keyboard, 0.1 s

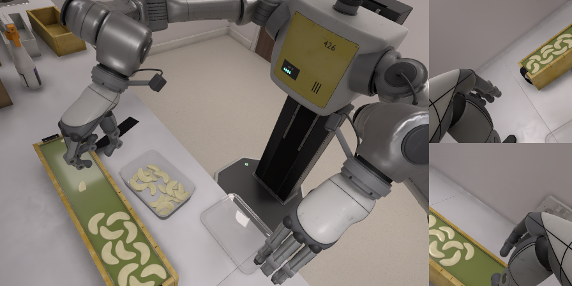R -166 454 340, 6 99 -12, -67 -5 -74, 16, tips 16 28 123, 17 73 124, 7 47 80, -11 44 71. L 186 423 186, 0 100 0, 77 0 64, 104, tips 9 10 133, 25 -112 135, 7 -113 135, -11 -113 131. Camera 632, 11 74 67, 99 -14 0

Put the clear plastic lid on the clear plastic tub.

R> d1 r1 w1
